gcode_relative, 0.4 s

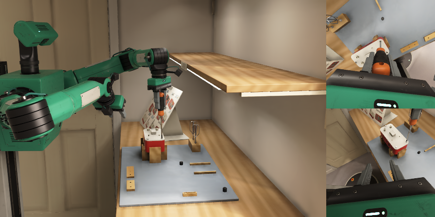R 419 -96 252, 20 74 -64, 96 -27 -1, 46. L 590 25 263, 3 0 -100, -58 -81 -2, 32. Base. Camera 595 -1499 577, 0 98 -21, 100 -1 -1

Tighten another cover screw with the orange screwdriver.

T2 G91 G1 X-0.1 Y-0.3 Z7.1 A-0.1 B0.1 C16.7 S22.7
